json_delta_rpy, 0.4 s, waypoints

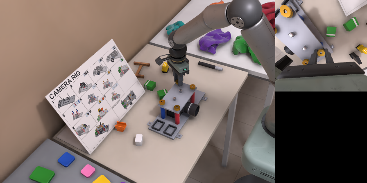R 505 -5 111, 0 1 -100, 85 -52 0, 24. Base. Camera -24 941 1063, 47 -57 -68, -83 -55 -10

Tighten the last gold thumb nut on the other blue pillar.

{"arm": {"position": {"x": -0.2, "y": -1.2, "z": 0.1}, "rotation": {"roll": -0.2, "pitch": -0.2, "yaw": -49.8}, "grip": 0.00}}
